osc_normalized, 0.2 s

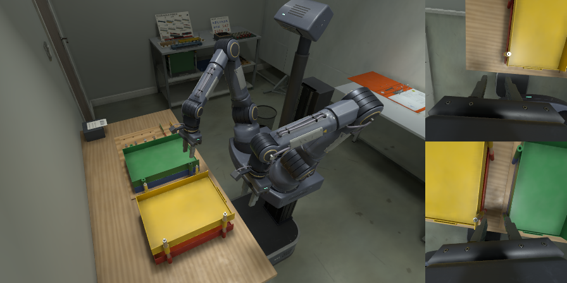R 418 -110 219, 17 4 -99, 24 -97 0, 40. L 342 264 287, 14 0 -99, 0 -100 0, 40. Base. Camera 680 663 977, -34 -68 -65, -90 44 0

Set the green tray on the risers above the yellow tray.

[0.066, -0.276, -0.025, -0.004, 0.005, -0.058, 0.28, 0.097, -0.273, -0.053, 0.000, 0.000, 0.000, 0.28, 0.000, 0.000, 0.000]
